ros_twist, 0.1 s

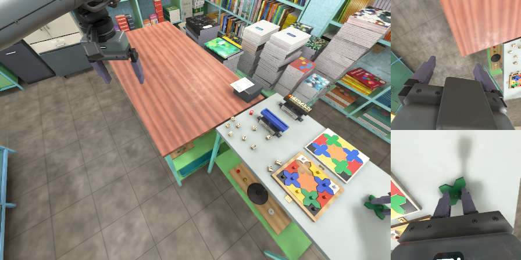R 258 -690 822, 0 0 -100, -92 -38 0, 28. L 604 214 1128, 0 0 -100, 0 -100 0, 94. Base. Camera 229 -1 1418, 53 -1 -85, -2 -100 0

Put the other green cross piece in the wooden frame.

right_twist: {linear: {x: 0.000, y: 0.000, z: 0.000}, angular: {x: 0.00, y: 0.00, z: 0.00}}
right_gripper: {position: 0.000}
left_twist: {linear: {x: 0.000, y: 0.000, z: 0.000}, angular: {x: 0.00, y: 0.00, z: 0.00}}
left_gripper: {position: 0.094}
cmd_vel: {linear: {x: 0.000, y: 0.000}, angular: {z: 0.00}}
